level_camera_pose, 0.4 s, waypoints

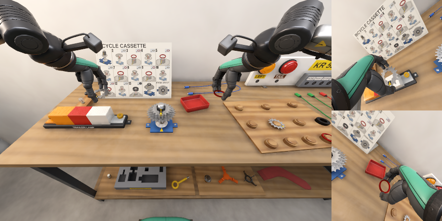R 196 217 338, 1 100 1, -9 -1 100, 38, tips 15 19 124, 24 72 125, 6 72 125, -10 42 57, -21 41 52. L -239 215 339, -1 100 1, 7 1 -100, 63, tips 15 -7 124, 24 -84 125, 6 -85 125, -10 -42 56, -22 -42 51. Base. Head 0 33. Camera 1272, 0 67 74, 100 0 0
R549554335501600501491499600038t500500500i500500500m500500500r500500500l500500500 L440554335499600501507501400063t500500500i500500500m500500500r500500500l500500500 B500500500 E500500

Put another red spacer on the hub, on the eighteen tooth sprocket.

R508554334503600502491499600023t500507499i500496500m500497499l501499501 L440554335499600501507501400048t500491500i499506500m500504500l501501501
